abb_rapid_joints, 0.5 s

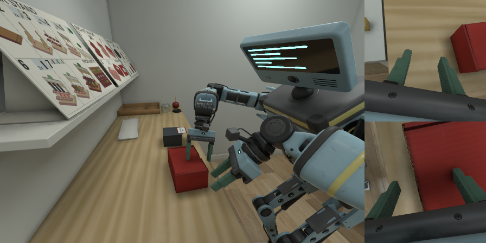R joints 135 24 -98 97 -83 63 -26, 547 -1 86, 16 35 -92, 97 12 22, 85. L joints 128 61 -80 128 -114 75 56, 540 223 160, 65 -17 -74, -25 -97 0, 44. Torso joints 303. Base. Camera 663 584 478, -8 -93 -35, -100 9 -1
T_ROB_R: MoveAbsJ [135.1,23.6,-97.6,97.0,-83.0,63.1,-26.3], vmax, fine, tool0;
T_ROB_R: g_MoveTo 85.3;
T_ROB_L: MoveAbsJ [128.2,60.9,-79.6,128.5,-113.7,74.7,56.0], vmax, fine, tool0;
T_ROB_L: g_MoveTo 43.9;
Set_torso [302.7];
Set_base [0.0,0.0,0.0];

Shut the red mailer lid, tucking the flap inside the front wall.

T_ROB_R: MoveAbsJ [138.4,24.3,-97.1,97.3,-80.4,65.0,-26.8], vmax, fine, tool0;
T_ROB_R: g_MoveTo 79.3;
T_ROB_L: MoveAbsJ [128.9,58.1,-79.6,125.5,-110.2,74.7,50.0], vmax, fine, tool0;
T_ROB_L: g_MoveTo 40.9;
Set_torso [301.6];
Set_base [0.0,-0.2,0.0];
